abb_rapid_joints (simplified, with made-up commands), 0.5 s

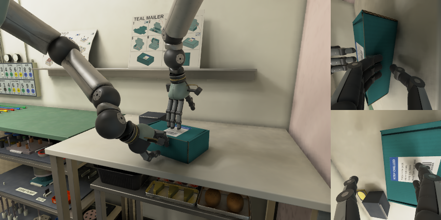R joints 93 13 -121 75 -54 -6 -24, 668 -96 127, 30 -1 -95, -95 4 -30, 126, tips 0 -76 145, 23 74 147, 0 82 143, -23 74 147. L joints 61 0 -119 88 -25 -83 143, 509 -88 42, 83 -4 -56, -56 2 -83, 16, tips 0 18 145, 23 -16 147, 0 -16 147, -23 -16 147. Torso joints 896. Base. Camera 0 -472 315, 80 56 -21, 57 -82 0
T_ROB_R: MoveAbsJ [93.0,13.5,-120.8,74.6,-53.9,-5.5,-24.3], v10, fine, tool0;
T_ROB_R: g_MoveTo 126.1;
T_ROB_R: Set_thumb [0.0,-75.5,144.8];
T_ROB_R: Set_index [23.0,73.8,146.6];
T_ROB_R: Set_middle [0.0,82.0,143.3];
T_ROB_R: Set_ring [-23.0,73.5,146.9];
T_ROB_L: MoveAbsJ [61.1,0.4,-119.1,87.8,-24.8,-82.7,142.5], v10, fine, tool0;
T_ROB_L: g_MoveTo 16.4;
T_ROB_L: Set_thumb [0.0,18.0,145.3];
T_ROB_L: Set_index [23.0,-16.3,146.8];
T_ROB_L: Set_middle [0.0,-16.0,147.0];
T_ROB_L: Set_ring [-23.0,-15.9,147.0];
Set_torso [896.1];
Set_base [0.0,0.0,0.0];

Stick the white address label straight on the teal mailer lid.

T_ROB_R: MoveAbsJ [88.7,7.4,-122.8,54.4,-50.8,2.7,-33.9], v200, fine, tool0;
T_ROB_R: g_MoveTo 125.9;
T_ROB_R: Set_thumb [0.0,-75.4,145.1];
T_ROB_R: Set_index [23.0,73.7,145.9];
T_ROB_R: Set_middle [0.0,74.6,146.5];
T_ROB_R: Set_ring [-23.0,72.9,146.8];
T_ROB_L: MoveAbsJ [61.1,0.3,-119.1,87.8,-24.8,-82.8,142.5], v10, fine, tool0;
T_ROB_L: Set_thumb [0.0,18.3,145.2];
T_ROB_L: Set_index [23.0,-15.3,146.8];
T_ROB_L: Set_middle [0.0,-16.2,146.8];
T_ROB_L: Set_ring [-23.0,-15.9,146.0];
Set_base [0.1,0.0,0.0];
